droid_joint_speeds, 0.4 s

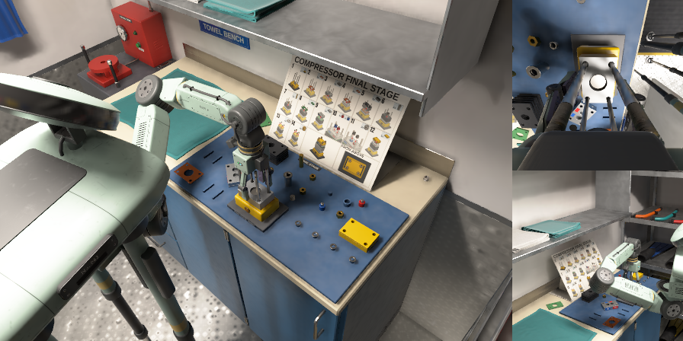R joints -31 112 61 128 -126 -98 0, 460 -205 108, 0 1 -100, -97 26 0, 67. Torso joints 617. Base. Camera -163 -631 912, 59 40 -70, 48 -87 -9

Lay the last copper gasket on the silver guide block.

[0.01, 0.05, -0.11, -0.12, -0.10, -0.10, 0.02, 0.44, 0.000, 0.000, 0.000, 0.000]
